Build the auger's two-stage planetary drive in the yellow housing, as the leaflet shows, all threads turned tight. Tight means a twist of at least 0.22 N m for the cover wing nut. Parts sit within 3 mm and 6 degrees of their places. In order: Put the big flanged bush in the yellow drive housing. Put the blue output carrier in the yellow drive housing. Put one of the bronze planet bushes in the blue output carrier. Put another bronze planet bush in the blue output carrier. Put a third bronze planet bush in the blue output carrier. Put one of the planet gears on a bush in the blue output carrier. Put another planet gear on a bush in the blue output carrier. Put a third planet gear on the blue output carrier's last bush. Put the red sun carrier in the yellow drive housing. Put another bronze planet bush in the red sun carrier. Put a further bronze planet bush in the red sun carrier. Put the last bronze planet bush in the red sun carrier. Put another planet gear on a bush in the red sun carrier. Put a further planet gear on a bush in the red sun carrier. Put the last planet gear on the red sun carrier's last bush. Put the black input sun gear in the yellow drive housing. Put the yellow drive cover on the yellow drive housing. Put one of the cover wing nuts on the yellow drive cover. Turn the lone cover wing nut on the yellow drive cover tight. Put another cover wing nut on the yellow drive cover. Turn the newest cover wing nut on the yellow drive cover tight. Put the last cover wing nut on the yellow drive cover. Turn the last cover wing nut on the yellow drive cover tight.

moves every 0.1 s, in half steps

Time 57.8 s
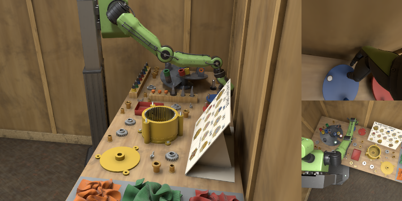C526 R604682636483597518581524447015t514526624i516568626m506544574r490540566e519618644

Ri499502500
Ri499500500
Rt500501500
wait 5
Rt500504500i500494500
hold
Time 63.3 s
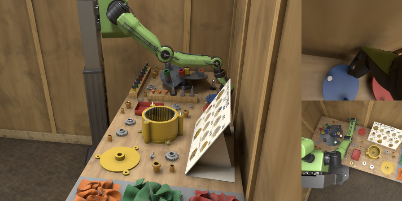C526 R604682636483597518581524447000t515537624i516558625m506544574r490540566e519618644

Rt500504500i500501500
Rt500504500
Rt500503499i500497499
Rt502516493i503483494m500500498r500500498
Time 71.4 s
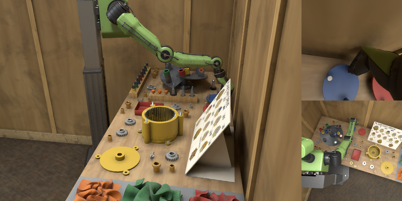C526 R604682636483597518581524447000t515542625i516554626m506544574r490540566e519618644

Rt501513495i502487495
Rt501501498i500499498
Rt500487500i498512500m500500501
Rt500482500i498516500r500500501
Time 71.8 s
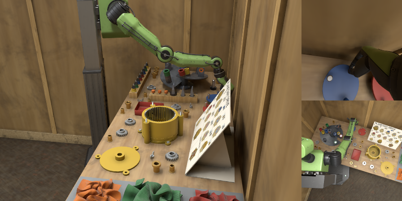C526 R604682636483597518581524447000t515537624i516558625m507544574r490540565e519618644

Ri499514501
Rt500492500
Ri500502500
hold
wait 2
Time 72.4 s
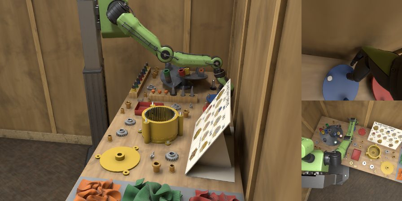C526 R604682636483597518581524447016t515525624i515568626m507544574r490540566e519618644

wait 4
Rt500505500i500495500
hold
Ri500495500
Rt500504500i500495500
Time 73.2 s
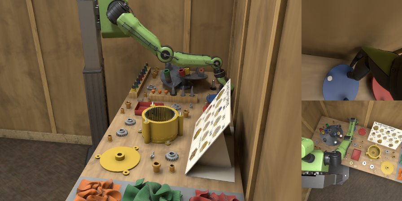C526 R604682636483597518581524447009t515530624i515563626m507544574r490540566e519618644

Ri500495500
Rt500503500i501494500
Rt500504500i500498500
Rt500504500i500500499
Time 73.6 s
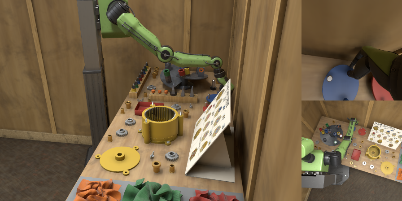C526 R604682636483597518581524447003t515534624i516559626m506544574r490540566e519618644

Rt500504500i500500499
Rt500504500
Rt500504500
Rt500504500
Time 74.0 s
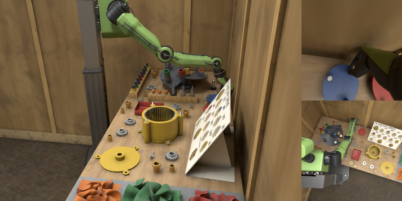C526 R604682636483597518581524447000t515539624i516559625m506544574r490540566e519618644

Rt500504500
Rt500504500
Rt501509497i502490497m500499499r500500499
Rt499502500i500498500m500499500r500500499
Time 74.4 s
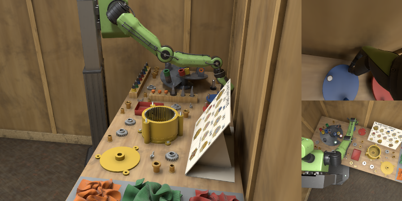C526 R604682636483597518581524447000t516544624i516556624m507544574r490540566e519618644

Rt499499501i500498501r500501500
Ri500498501r500500501
Ri500495500
Rt501502499i501494499
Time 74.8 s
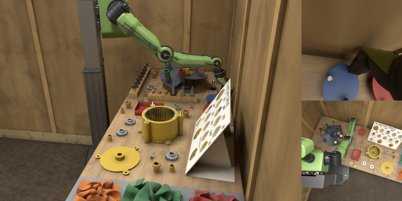C526 R604682636483597518581524447000t515542625i516555626m507543574r490540566e519618644

Rt502520492i503481492m500500498r500500498
Rt502517493i503485493
Rt501503497i501498497m500500499r500500499
Rt501487500i499511500m500500501r500500501
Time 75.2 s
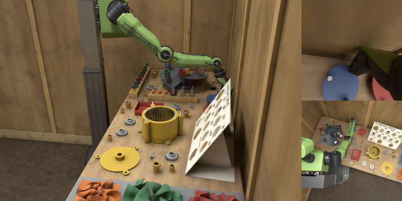C526 R604682636483597518581524447000t515543624i517554624m507543573r490540565e519618644

Rt500481500i498515501
hold
hold
Rt500497500
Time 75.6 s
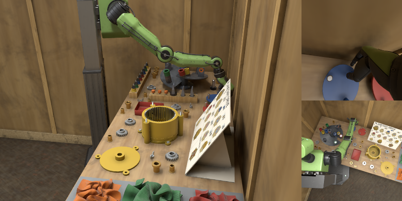C526 R604682636483597518581524447015t515525624i515568626m507543574r490540566e519618644

hold
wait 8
Rt500505501i500494500
hold
Rt500505500i500493500
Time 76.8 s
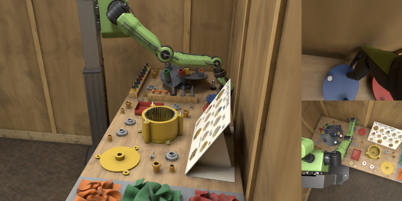C526 R604682636483597518581524447010t515529625i515563626m507543574r490540566e519618644

Rt500506500i501493500
Rt500506500i501493500
Rt500505500i500498500
Rt500506500i500499499
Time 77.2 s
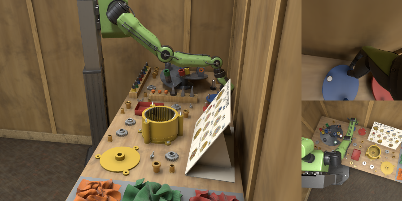C526 R604682636483597518581524447001t515535625i515559627m507543574r490540566e519618644

Rt500506500
Rt500506499i500499499
Rt500503499i500498499
Rt501511496i502487496m500500499r500500499
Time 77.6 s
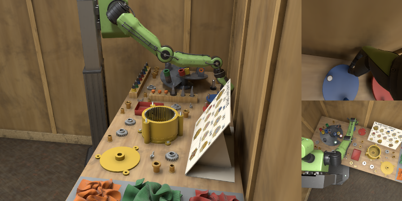C526 R604682636483597518581524447000t515541624i516557625m507543574r490540566e519618644

Rt500502500i500498500m500500501r500500501
Ri500499501m500500501r500500501
Ri500498501
Ri501496500
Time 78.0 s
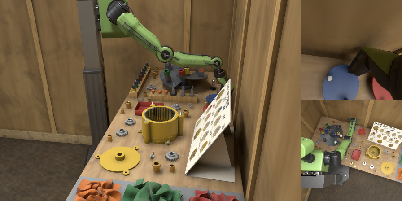C526 R604682636483597518581524447000t515542624i516555626m507543575r490540567e519618644

Rt500489500i499507499
Rt500484500i499514500
Ri499513500
Ri499508500
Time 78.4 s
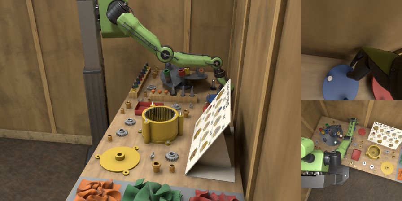C526 R604682636483597518581524447013t515527625i515566626m507543575r490540567e519618644

hold
hold
hold
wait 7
R502490502499498496500t500506500i500495500
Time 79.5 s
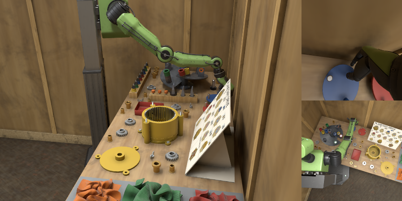C526 R604682636483597518581524447015t515526625i515568625m507543575r490540567e519618644

R501480504497498494500
R498474502499500490500t500506500i501495500
R496472499500506486500t500505500i501494500
R490476497500510486500t500505500
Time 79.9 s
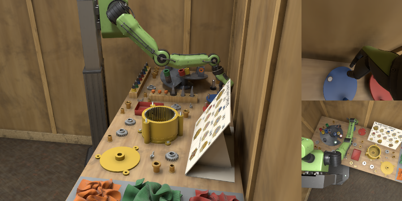C526 R604677636492598518582517446004t515533625i516561626m507543575r490540567e514623643

R485480492502512484500t500505500i500495500
R479490489502514484500t500505500i501495500
R473498487504516484500t500505500i501495500
R472500484504516482500t500505500i501494500
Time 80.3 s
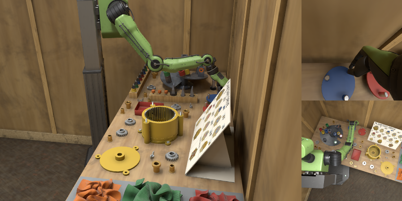C526 R600675634506598520577509437000t515539625i517555626m507543575r490540567e505630640

R472502484504514482500t500502499i500497499r500500499
R477514489502508486500t500507498i501493498m500500498
R487526494499500492500t501512496i502487495m500500497r500500497
R494534497499496494500t501509498i501494498m500500497r500500497
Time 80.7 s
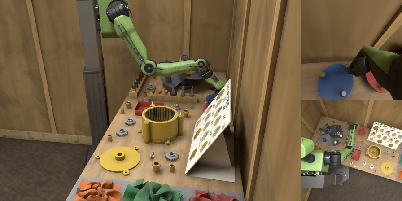C526 R596678631515597521575502434000t515539625i517549625m507543572r490540564e496635637

R500534500497494496500t500504499i499501500m500500497r500500497
R504526502496492499500t500503499i500502500m500500499r500500499
R508514503496492501500i500502500m500500501r500500501
R508504503496494501500m500500503r500500502
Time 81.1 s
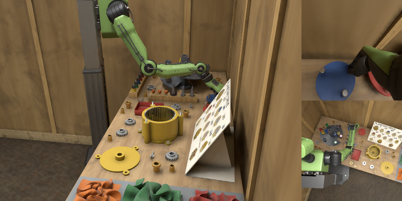C526 R597683631515597519579500438000t515539625i517550625m507543572r490540563e496635637

R508502503498494502500r500500502
R508500503498496502500r500500502
R508500503498496502500
R506500503498496502500t500504499
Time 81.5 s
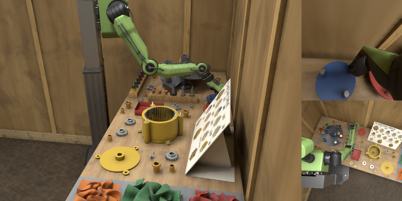C526 R598683632513598518581500441000t515539625i517550625m507543573r490540566e497634638

R506498503498496502500i500501500
R506498503498494502500
R506500503498494502500t500505499
R506500503498496502500i499500500
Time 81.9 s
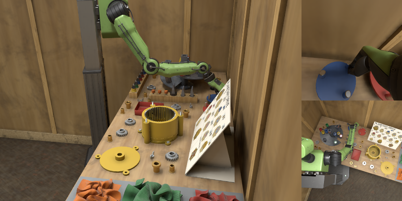C526 R599683632511598516583500444000t515539625i517550625m507543573r490540566e499634639

R506500503498496502500i499501500
R506500503498494502500i499500500
R506500503498494502500t501507498i501497499
R505500505498496502500t501510497i501494498r500500499
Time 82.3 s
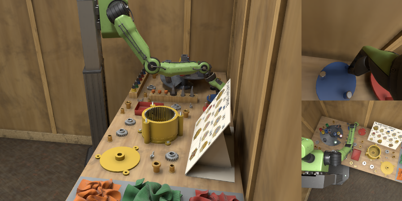C526 R600683633509598515585500447000t514541625i517552626m507543573r490540566e500633640

R505500505498496502500t502516495i503486495m500500497r500500497
R505500505498494502500t502517494i503484494
R503498504498494502500t502515495i502485494m500500497r500500497
R503498504498496502500t500505498i496496498m500500497r500500497
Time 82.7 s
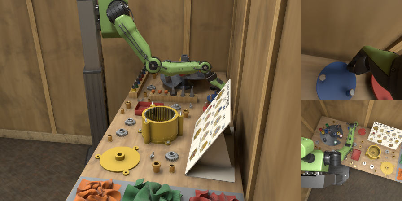C526 R601683634508599513587500450000t512547623i522547624m507543570r490540562e502632640

R504500502498496502500t502497501i494504501r500501498
R504500502498494502500t504500500i497500500m499500500r500500501
R503500504498494502500i500498499m500500501r500500501
R503500504498496502500i501498499
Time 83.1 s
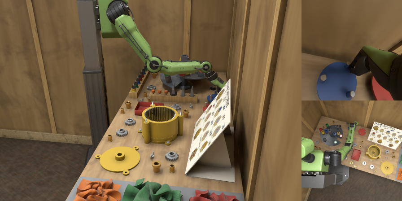C526 R602683635506599512588500453000t509544623i518549625m506543569r490541562e503631641

R504500502498496502500t505502499
R506500503498496500500m500500499
R505500505498494500500r500501499
R503500504498494502500
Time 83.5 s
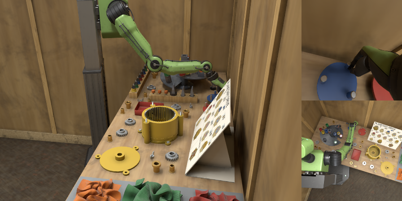C526 R603683635505599510590500456000t509544623i519549625m506543569r490541561e504631642

R503498504498494502500t505501500
R503498504498496502500t504501500
R503500504498496502500i501499500
R503500504498494502500
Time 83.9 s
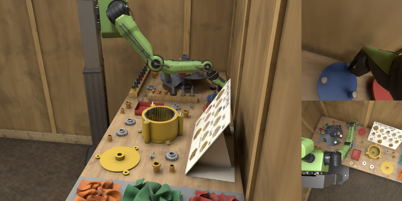C526 R604683636503600509591500459000t509544623i519550625m506543569r490542561e505630642

R503500504498494500500t504500499i501499500
R503500504498494500500i500499500
R501500504498496502500
hold
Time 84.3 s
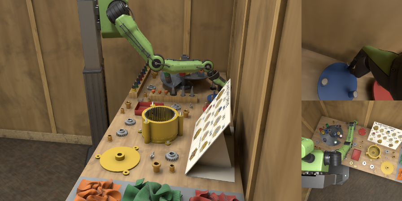C526 R604683636502600507593500462000t510543622i520549625m506543569r490542561e506629643

Rt503501500
hold
hold
R502500502498498500500
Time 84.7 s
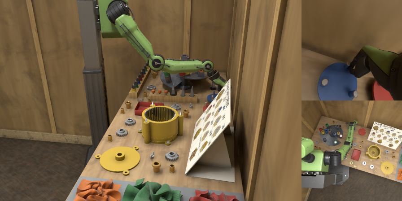C526 R604683637502600507593500462000t510543622i520549625m506543569r490542561e506629643

R503500504498496500500
R503498504498494500500i500501500
R503498504498494502500
Rt503501500
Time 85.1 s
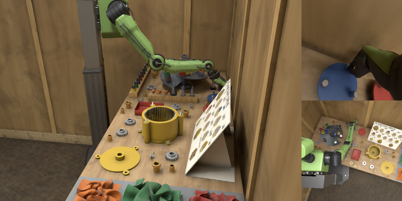C526 R605683637501600505594500466000t510543622i520548625m506543569r490542561e507629643

R500500502
Ri501502501
hold
hold
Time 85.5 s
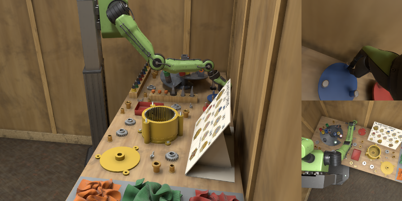C526 R605683637501600505594500466000t510543622i520549625m506543569r490542561e507629644

Rt502499500i500503501
Rt502490501i500509502m500500502r500499502
Rt502482501i499518502m500500505r500499504
Rt502482501i498521501m500500505r500499505
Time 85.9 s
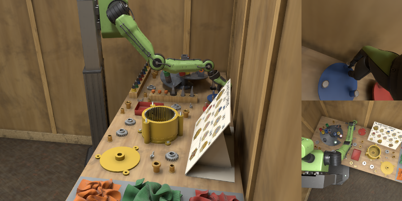C526 R605683637501600505594500466006t512531623i520560628m506543572r490541564e507629644

Ri498515500
Rt501496501i498506499
Ri498500499
Rt501501501i498498499
R502498500500500502500i498499499
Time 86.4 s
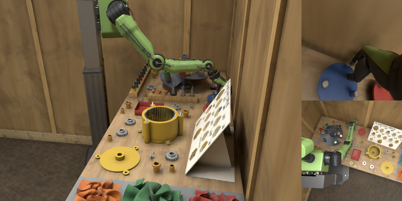C526 R605683637501600505594500466018t513524624i517570626m506543574r490540566e507629644

R504498499499500506500t501501500
R506496499501500510500
R504498497500500512500
R504498497500500512500
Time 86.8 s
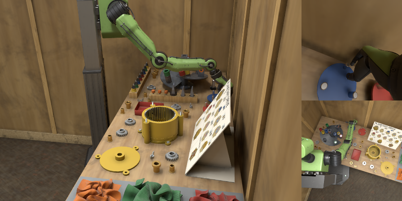C526 R606682637495600505594506466016t514525624i516569626m506543574r490540566e511626644

R504498497500500512500i499500500
R504496499500498512500
R504498501501498510500
R504498502501498510500
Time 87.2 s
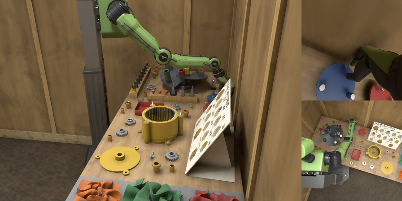C526 R606682637487599505593514466016t514525624i515569626m507543574r490540566e517620645

R504498502499496508500
R501498504499494508500
R501500504499496508500t501501500
R503500504499496506500
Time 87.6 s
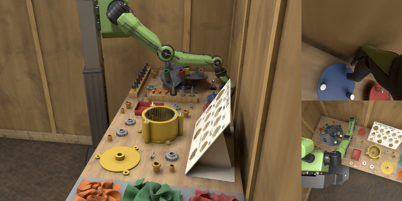C526 R606682637481598504593520469016t514525624i515569626m507543574r490540566e521616646

R501500504499496506500
R501500504499496506500
R503500504499496506500
R505500507499494504500
